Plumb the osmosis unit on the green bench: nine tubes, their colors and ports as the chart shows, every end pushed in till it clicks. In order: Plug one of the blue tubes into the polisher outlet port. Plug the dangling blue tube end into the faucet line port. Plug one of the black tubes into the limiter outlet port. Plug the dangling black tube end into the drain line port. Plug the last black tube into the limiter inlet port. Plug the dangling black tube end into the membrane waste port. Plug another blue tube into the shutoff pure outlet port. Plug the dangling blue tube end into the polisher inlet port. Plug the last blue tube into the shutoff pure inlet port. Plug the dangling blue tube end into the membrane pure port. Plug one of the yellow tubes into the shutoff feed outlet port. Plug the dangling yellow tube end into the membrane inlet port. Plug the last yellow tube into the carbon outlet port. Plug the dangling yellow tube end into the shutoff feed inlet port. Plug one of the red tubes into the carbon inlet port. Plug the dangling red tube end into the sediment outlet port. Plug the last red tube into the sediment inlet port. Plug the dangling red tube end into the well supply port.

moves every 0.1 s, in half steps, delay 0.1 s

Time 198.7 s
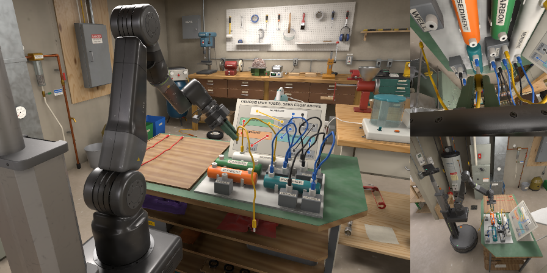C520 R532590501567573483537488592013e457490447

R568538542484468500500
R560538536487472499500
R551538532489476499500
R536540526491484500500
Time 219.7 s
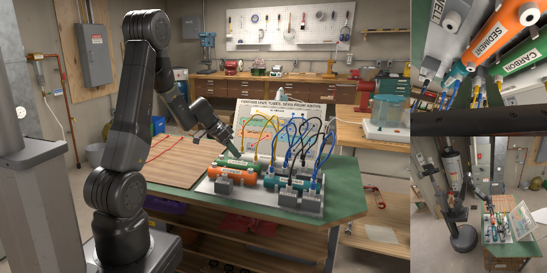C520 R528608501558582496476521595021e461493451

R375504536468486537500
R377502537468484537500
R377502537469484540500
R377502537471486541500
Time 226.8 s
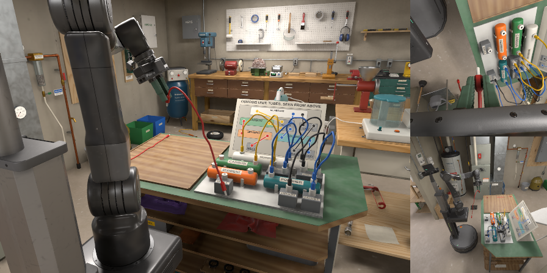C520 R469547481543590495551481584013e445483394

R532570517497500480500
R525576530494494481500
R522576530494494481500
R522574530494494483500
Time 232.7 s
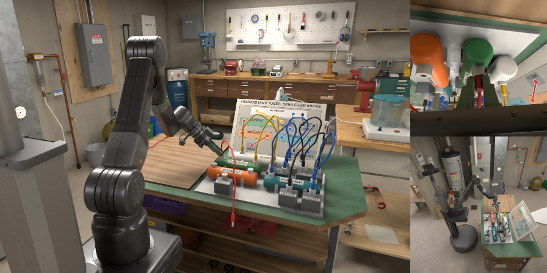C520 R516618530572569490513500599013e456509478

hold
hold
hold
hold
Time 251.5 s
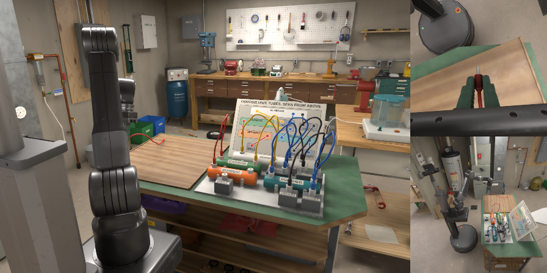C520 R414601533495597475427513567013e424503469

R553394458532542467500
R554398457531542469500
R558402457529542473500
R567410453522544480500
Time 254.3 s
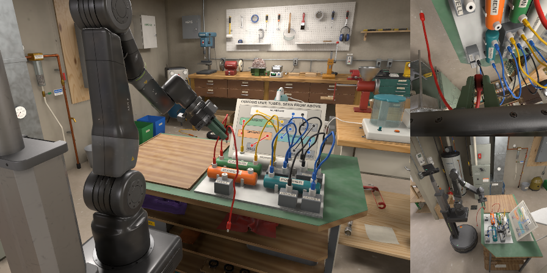C520 R520581477571570490534477591013e446483418

R561552538481460497500
R563550539481458497500
R562550541481458497500
R555548537482464495500
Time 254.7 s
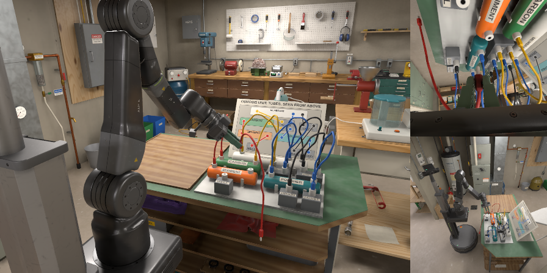C520 R533592486573568503505490599013e455485431

R544548531485470494500
R529548525489480496500
R519548520492488498500
R511542517494494499500
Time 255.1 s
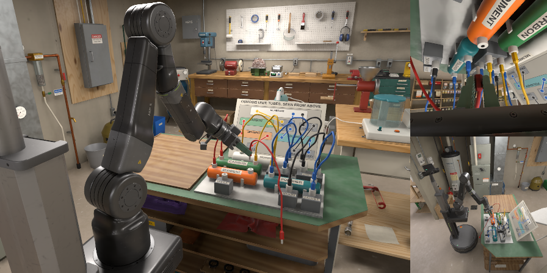C520 R541602492574566510487500599013e467490442

R505534512
R501524507497500501500
R500514504
R499506502
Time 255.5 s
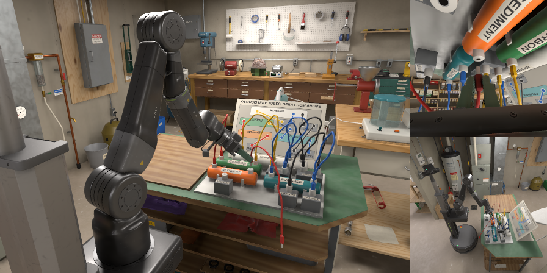C520 R543610495574567509485503599013e473495449

hold
hold
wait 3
R496498498
hold
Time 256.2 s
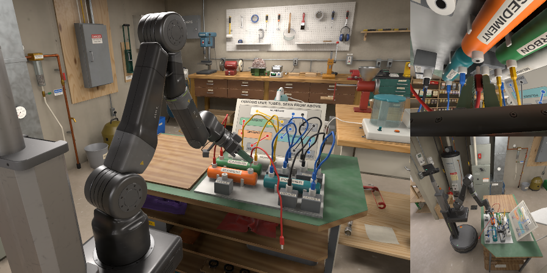C520 R543611495574567509485503599013e473495449

hold
R498500499
hold
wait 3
R499504497501500498500
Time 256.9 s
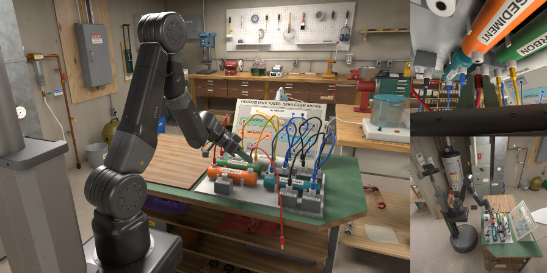C520 R543611496574567509485503599013e473495449

R499508497502502496500
R499512497504502497500
R498512499
R498510499501500498500
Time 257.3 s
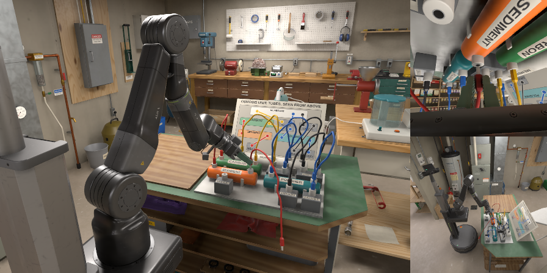C520 R543613495575565510486502599013e475496451

R498508499
hold
hold
hold
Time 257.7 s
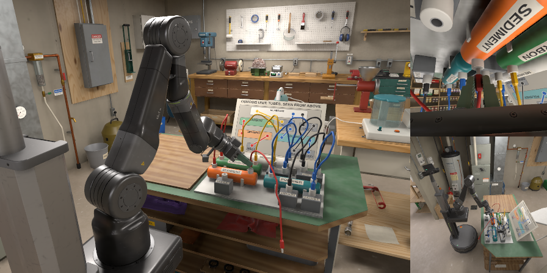C520 R543615495576565510486502599013e476497452

hold
R499506497
R499512497
R499514497
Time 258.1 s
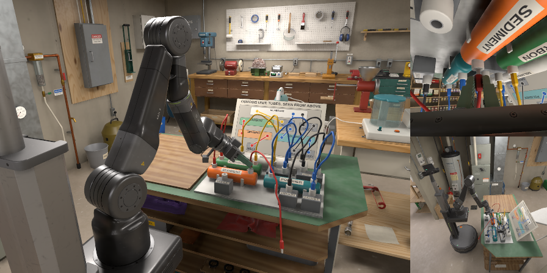C520 R543615495576565510486502599013e476498452

R499514497
R499516497
R499518497
R499516497
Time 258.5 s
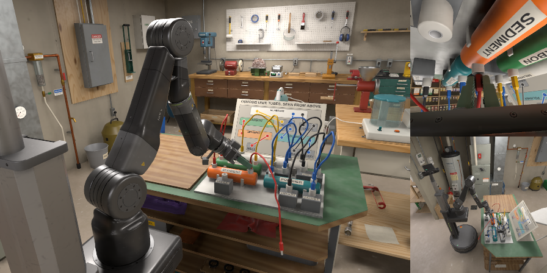C520 R543617495576564510485502599013e478499454

hold
hold
hold
R499506497
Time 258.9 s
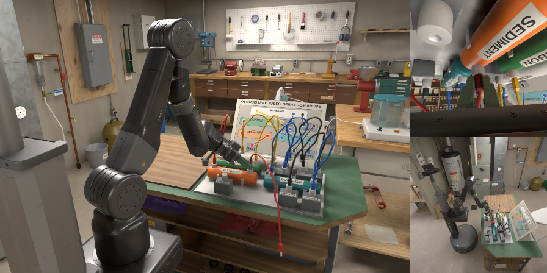C520 R543618495576564510486501599013e478499454

R499502497498500504514
R499500497
hold
hold
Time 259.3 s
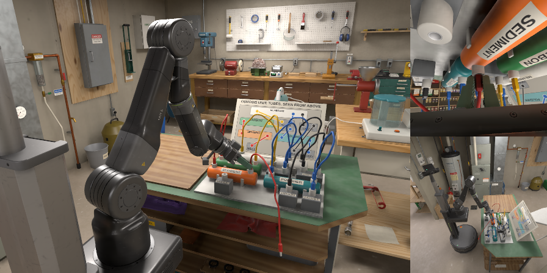C520 R543618495576565510485502599018e478499454

hold
hold
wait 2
R492492498501500503500
R483484498499500506500
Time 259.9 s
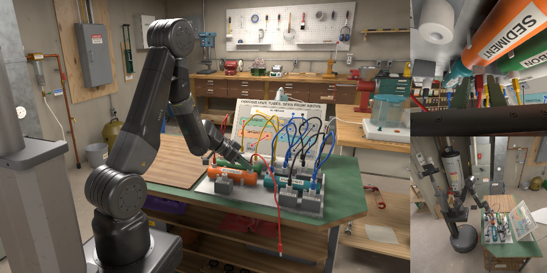C520 R543618495575565510485502599027e478499454

R473472494498500512500
R466458491498498517500
R468440480495494518500
R472426468490488518500
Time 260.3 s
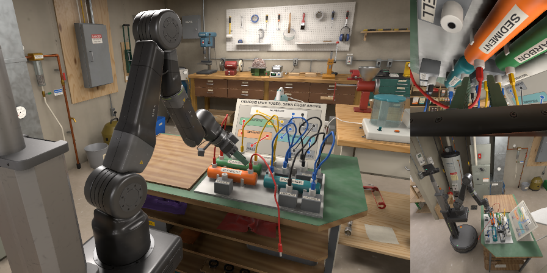C520 R537610494568573509484502599027e470494448

R483414456489482517500
R494406449486476513500
R500404443485472510500
R504406438485470510500
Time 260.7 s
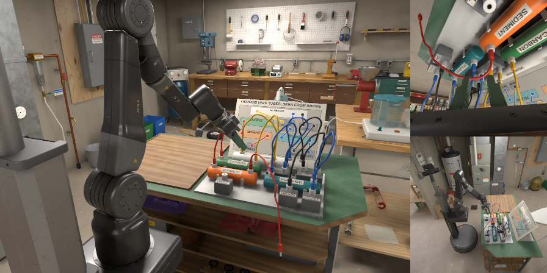C520 R534591484558581513468508594027e456485428

R505422429484464512500
R504442422484460512500
R506464414484454512500
R506486410486450513500
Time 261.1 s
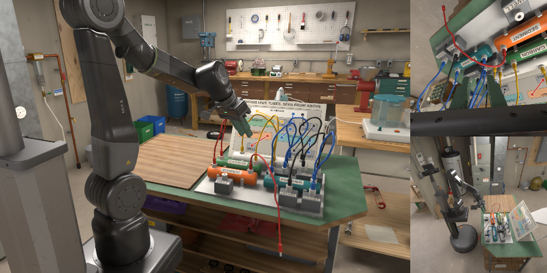C520 R535576471547586519445513582027e444482410

R506508410488450509500
R506532414491452509500
R505560425492458507500
R504586438493466505500
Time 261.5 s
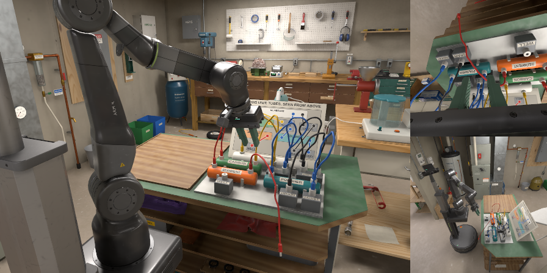C520 R536579450530591528415512551027e440482407

R503604449495472504500
R502614455498476504500
R502616460498478504500
R502614460497478501500
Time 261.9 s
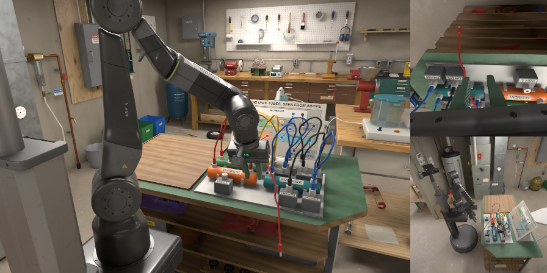C520 R537600440522592532406511534027e455483413

R501608462499478502500
R500598466499480502500
R499580472500482500500
R499552481500488500500
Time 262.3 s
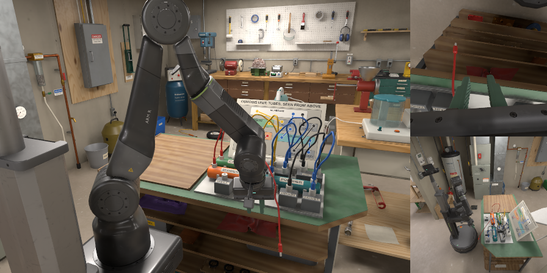C520 R537624432515593534402509518027e480489416

R500528488500494500500
R497510496
hold
hold
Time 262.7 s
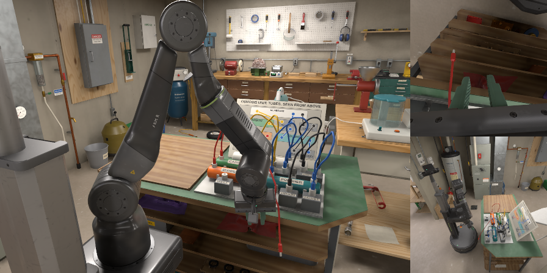C520 R537632429513593536401509512027e489493415

hold
hold
R499500502
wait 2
R497498501
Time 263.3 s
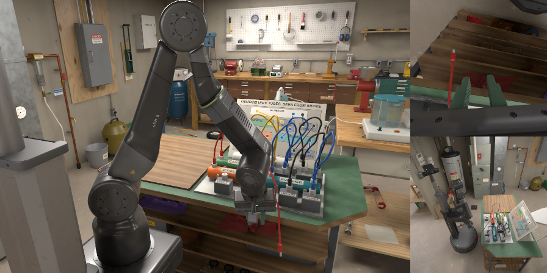C520 R537632429513593535401509512027e489493415

hold
hold
R504506500
R512512502500498500500
R526524503502496501500
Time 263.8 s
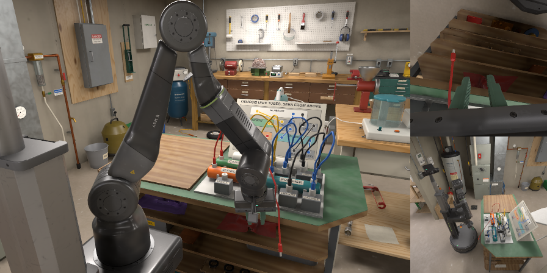C520 R538632429513593535401509512027e490493415

R538534505502496501500
R549544506502494501500
R553550507504494502500
R552548506504494502500
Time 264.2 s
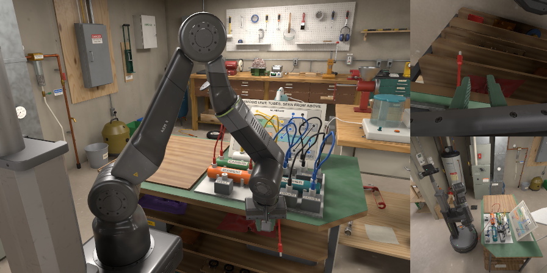C520 R546640430510592537401508508027e501500416

R544540504502494501500
R530528503
R520518502500498500500
R509508500
